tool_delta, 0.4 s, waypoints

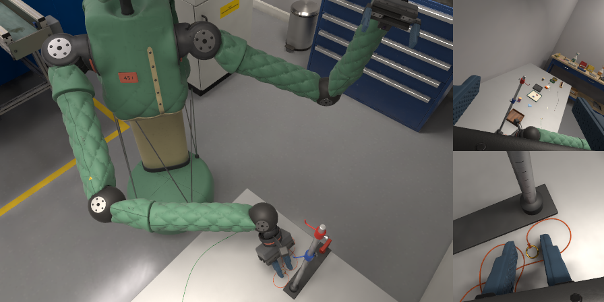R 177 1086 376, 36 81 -46, -79 0 -62, 29. L 396 487 745, -33 7 -94, -93 -17 32, 110. Camera 1925, -1 79 62, 100 1 0

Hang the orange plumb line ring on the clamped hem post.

R498500503500500500497 L500500500500500500500
